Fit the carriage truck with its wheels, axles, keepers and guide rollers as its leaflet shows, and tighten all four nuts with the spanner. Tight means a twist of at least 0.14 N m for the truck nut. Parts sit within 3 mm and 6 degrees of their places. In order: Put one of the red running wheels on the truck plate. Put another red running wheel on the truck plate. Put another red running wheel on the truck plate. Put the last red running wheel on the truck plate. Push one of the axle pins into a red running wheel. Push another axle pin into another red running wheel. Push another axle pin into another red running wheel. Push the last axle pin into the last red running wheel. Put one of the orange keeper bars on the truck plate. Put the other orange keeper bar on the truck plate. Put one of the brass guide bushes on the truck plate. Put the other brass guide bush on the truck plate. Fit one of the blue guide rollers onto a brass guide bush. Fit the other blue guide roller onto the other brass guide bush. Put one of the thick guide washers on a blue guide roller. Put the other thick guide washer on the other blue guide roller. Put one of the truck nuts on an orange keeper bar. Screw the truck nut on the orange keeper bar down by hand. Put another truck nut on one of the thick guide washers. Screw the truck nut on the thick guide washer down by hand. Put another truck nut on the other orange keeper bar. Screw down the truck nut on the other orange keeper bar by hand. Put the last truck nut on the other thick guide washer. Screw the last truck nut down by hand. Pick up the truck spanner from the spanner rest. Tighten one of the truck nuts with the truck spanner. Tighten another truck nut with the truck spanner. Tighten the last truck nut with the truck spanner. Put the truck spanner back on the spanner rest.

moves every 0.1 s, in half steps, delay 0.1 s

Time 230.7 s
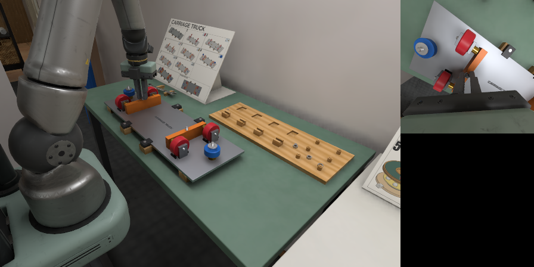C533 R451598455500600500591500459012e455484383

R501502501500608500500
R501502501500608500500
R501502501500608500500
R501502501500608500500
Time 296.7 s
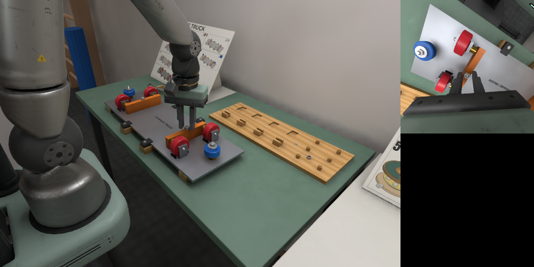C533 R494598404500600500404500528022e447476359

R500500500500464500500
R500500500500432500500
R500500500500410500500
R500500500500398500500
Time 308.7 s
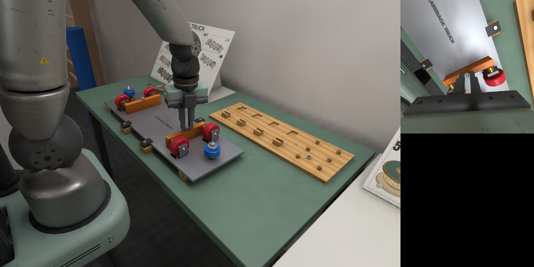C533 R494598404500600500599500511012e450476357

R501502501500608500500
R501502501500610500500
R501502501500610500500
R501502501500608500500
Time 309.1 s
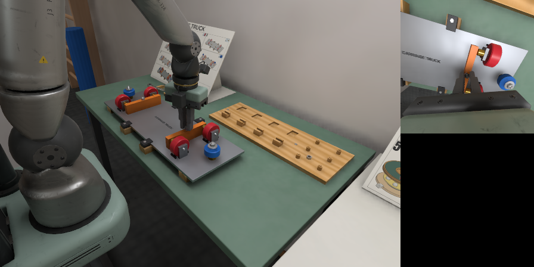C533 R494598404500600500574500433012e449476358

R501502501500608500500
R501502501500608500500
R501502501499608499500
R501502501499608499500
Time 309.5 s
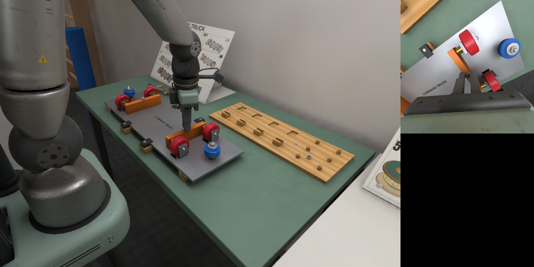C533 R494598404500600500500500400012e449476359

R501502501501608499500
R501502501501608499500
R500502500500608500500
R500502500500608500500
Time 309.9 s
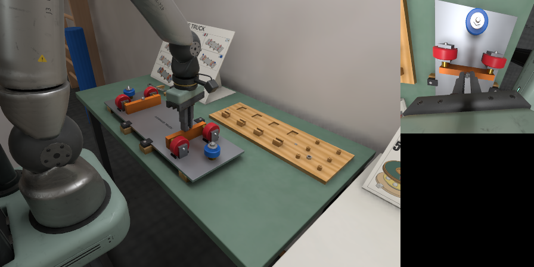C533 R494598404500600500426500433012e448476359

R500502500500608500500
R500502500500604500500
R500502500500586500500
R500502500500562500500
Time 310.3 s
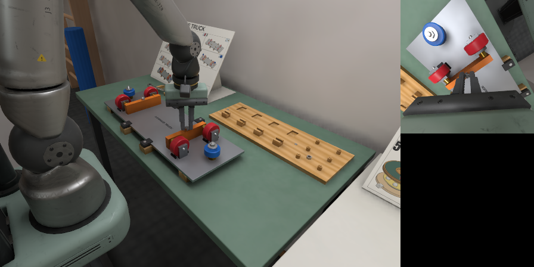C533 R494598404500600500400500503012e447476360

R500502500500544500500
R500500500500530500500
R500500500500516500500
hold
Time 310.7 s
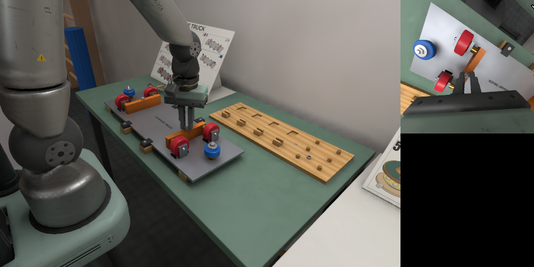C533 R494598404500600500404500527012e447476360

hold
R500500500500498500510
hold
R500500500500494500500
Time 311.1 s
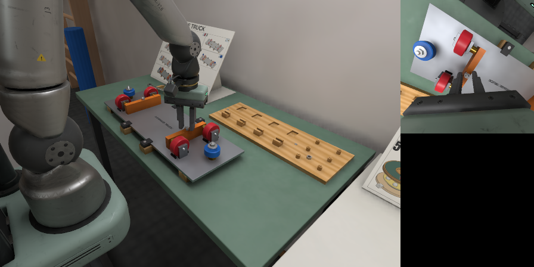C533 R494598404500600500404500527022e447476360

R500500500500466500500
R500500500500432500500
R500500500500410500500
R500500500500398500500
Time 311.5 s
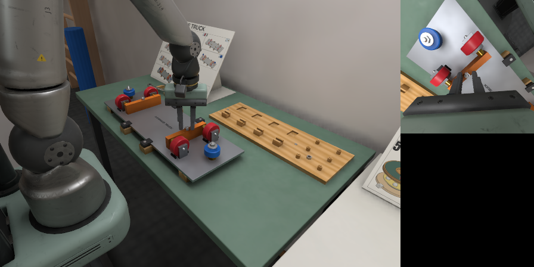C533 R494598404500600500402500482022e447476360

R500500500500394500500
R500500500500392500500
R500500500500392500500
R500502500500390500500
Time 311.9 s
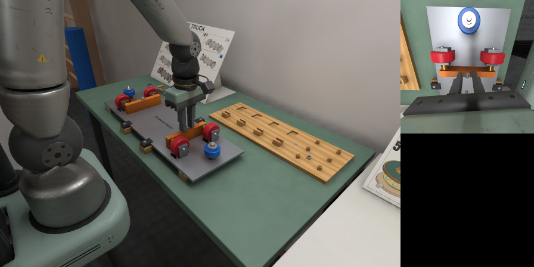C533 R494598404500600500447500415022e448476359

R500502500500390500500
R500500500500392500500
R500500500500392500500
R500500500500392500500
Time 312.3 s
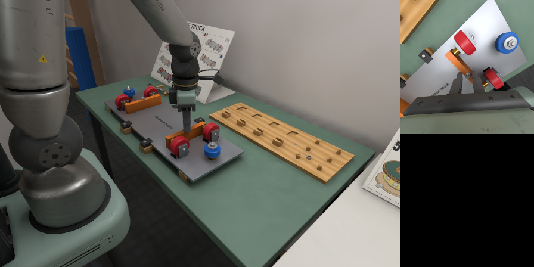C533 R494598404500600500528500404022e449476359

R500500500500392500500
R500500500500392500500
R500500500500392500500
R500500500500392500500
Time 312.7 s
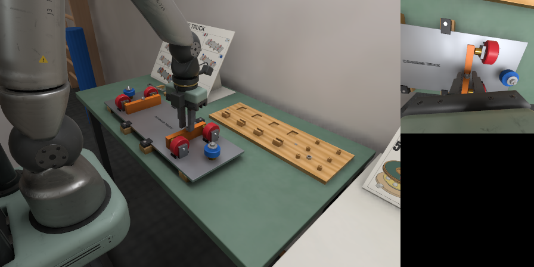C533 R494598404500600500590500457022e449476358

R500500500500392500500
R500500500500392500500
R500500500500392500500
R500500500500392500500e508500491
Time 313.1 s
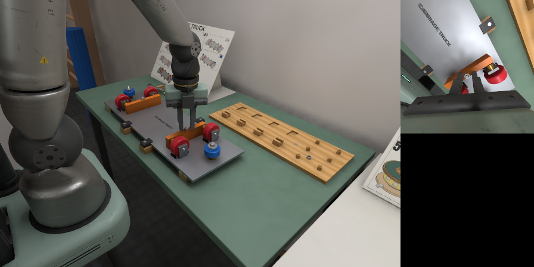C533 R494598404500600500593500538022e450476357

R500500500500392500500
R501500499500392500500
R500500500500390500500
R500500500500396500500
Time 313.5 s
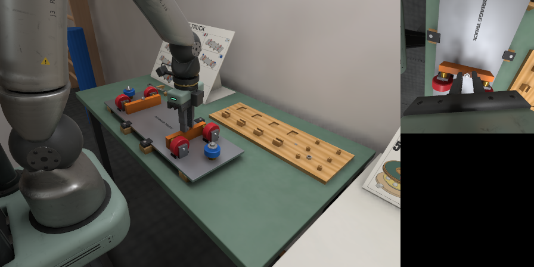C533 R494598404500600500533500594022e452476356

R500500500500416500500
R500500500500436500500
R500500500500456500500
R500500500500472500500
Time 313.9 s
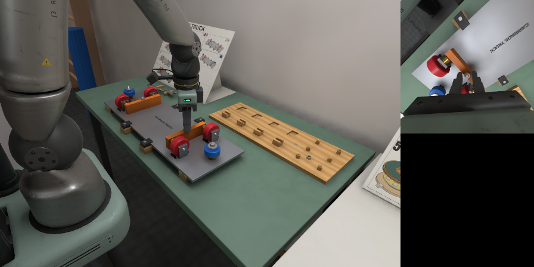C533 R494598404500600499482500598022e452476355

R500500500500484500500
hold
hold
R500500500501502499485
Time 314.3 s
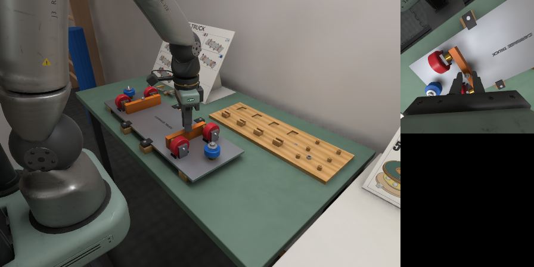C533 R494598404500600499475500597022e452476355

hold
R500500500500500500500
hold
R500500500500506500500
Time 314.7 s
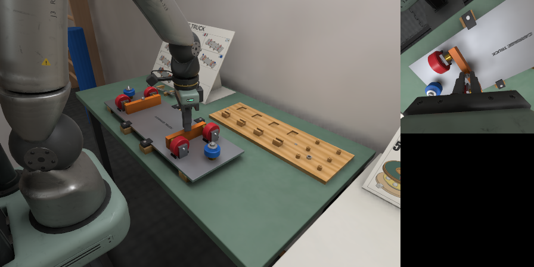C533 R494598404500600500475500597012e452476355

R500500500500534500500
R500500500500568500500
R499500501500590500500
R499500501500602500500
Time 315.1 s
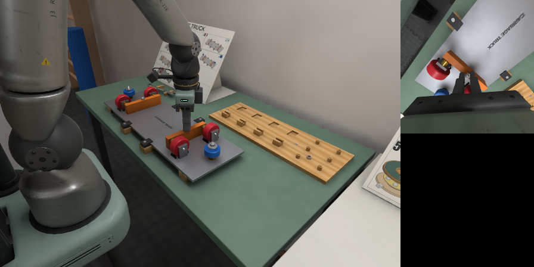C533 R494598404500600500521500598012e451476356

R499500501500608500500
R499500501500608500500
R499500501500608500500
R499500501500608500500
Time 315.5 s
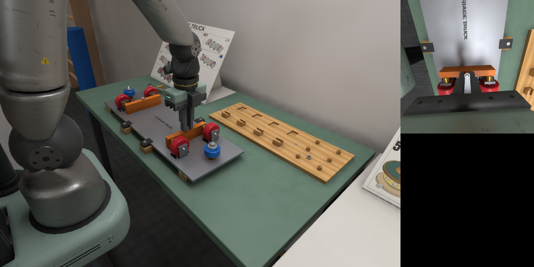C533 R494598404500600499587500550012e451476357

R499500501500608500500
R500500503501608499500
R500500503501608499500
R500500503501608499500
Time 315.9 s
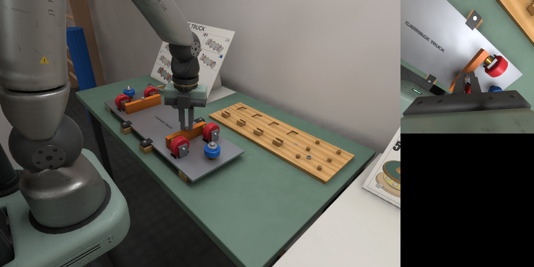C533 R494598404500600499595500469012e450476358

R501500501501608499500
R501500501501608499500
R501500501501608499500
R501500501500608500500
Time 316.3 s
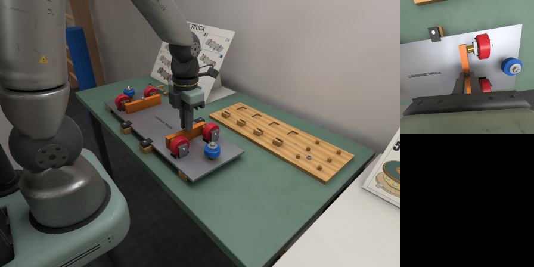C533 R494598404500600500541500409012e449476358

R501500501500608500500
R501500501501608499500
R501500501501610499500
R501500501500608500500
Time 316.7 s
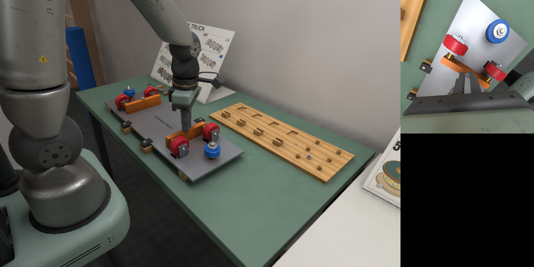C533 R494598404500600500459500409012e449476359

R501500501500608500500
R500500500500608500500
R500500500500608500500
R500500500500604500500
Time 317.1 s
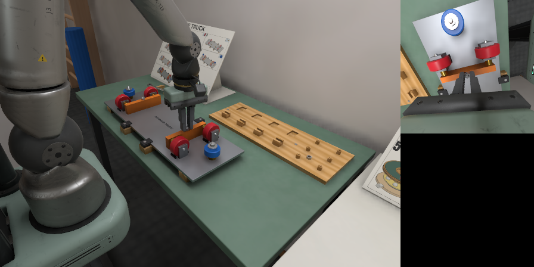C533 R494598404500600500405500469012e448476360

R500500500499586499500
R500500500499564499500
R500500500500544500500
R500500500500530500500
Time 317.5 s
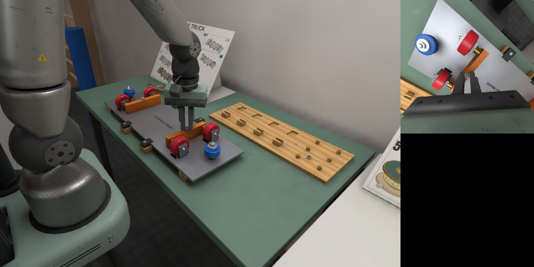C533 R494598404500600500402500521012e447476360

R500500500500516500500
hold
hold
R500500500500500500510
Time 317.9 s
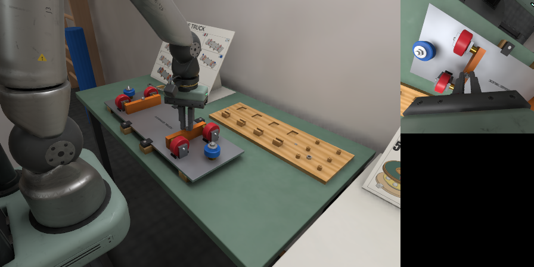C533 R494598404500600500404500528012e447476360

hold
hold
hold
R500500500500494500500
R500500500500464500500
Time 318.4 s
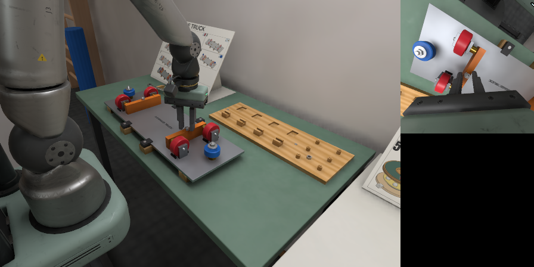C533 R494598404500600500404500527022e447476360

R500500500500432500500
R500500500500410500500
R500500500500398500500
R500500500500392500500
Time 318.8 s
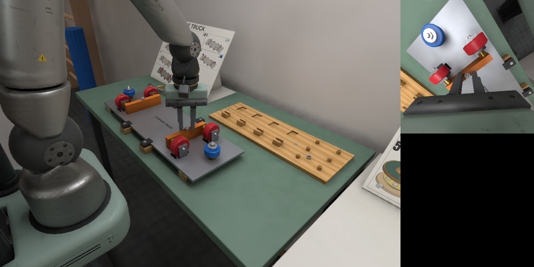C533 R494598404500600500404500472022e448476360

R500500500500392500500
R500500500500392500500
R500500500500392500500
R500500500500392500500
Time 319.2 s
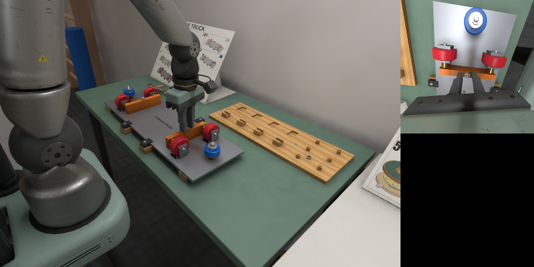C533 R494598404500600500457500410022e448476359

R500500500499392501500
R500500500499392501500
R500500500500392500500
R500500500500392500500
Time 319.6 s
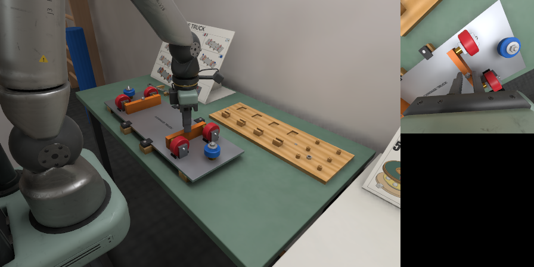C533 R494598404500600500538500407022e449476358

R500500500500392500500
R500500500500392500500
R500500500500392500500
R500500500500392500500
